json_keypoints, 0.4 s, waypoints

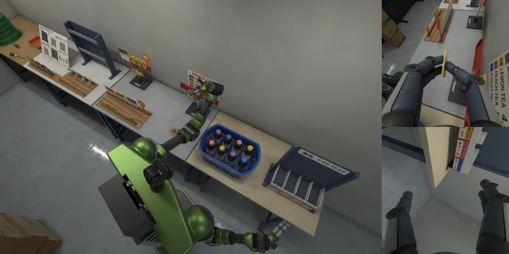R 465 -537 109, 90 -20 -39, 44 29 85, 126, tips 0 -75 146, 12 74 147, -12 74 147. L 604 472 334, -50 61 -61, 84 53 -15, 0, tips 0 6 145, 12 -9 146, -12 -8 146. Base. Camera 4 -285 1442, 32 41 -86, 78 -62 -1
{"right": {"points": [357.3, -513.3, 155.5, 433.4, -558.7, 46.4, 496.9, -515.7, 170.8], "thumb": [0.0, -74.9, 145.6], "index": [11.5, 73.7, 146.7], "middle": [-11.5, 73.7, 146.7]}, "left": {"points": [663.8, 398.6, 407.4, 612.3, 477.5, 332.3, 595.6, 467.0, 335.4], "thumb": [0.0, 6.1, 144.5], "index": [11.5, -8.9, 146.0], "middle": [-11.5, -8.3, 146.1]}, "base": [0.0, 0.0, 0.000]}

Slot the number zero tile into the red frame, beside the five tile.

{"right": {"points": [357.2, -514.0, 155.2, 433.3, -559.2, 46.1, 496.8, -516.3, 170.5], "index": [11.5, 73.6, 146.8], "middle": [-11.5, 73.6, 146.8]}, "left": {"points": [766.7, 282.8, 407.8, 732.4, 373.2, 336.1, 713.7, 364.8, 337.4], "thumb": [0.0, -6.9, 138.5], "index": [11.5, 2.5, 140.9], "middle": [-11.5, 4.0, 140.7]}, "base": [0.0, -0.1, 0.000]}
